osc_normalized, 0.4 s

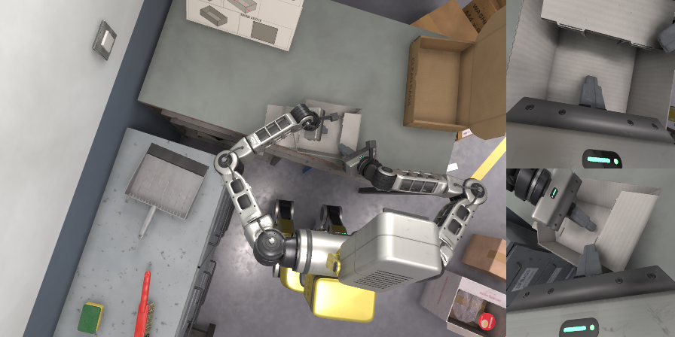R 395 -11 88, 51 47 -72, 56 -82 -14, 0. L 464 44 18, -2 -55 -84, -100 6 -2, 0. Base. Camera 197 297 1256, 7 0 -100, 11 -99 1

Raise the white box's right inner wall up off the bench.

[0.004, 0.051, -0.006, 0.000, 0.000, 0.000, 1.00, 0.000, 0.000, 0.000, 0.000, 0.000, 0.000, 1.00, 0.000, 0.000, 0.000]
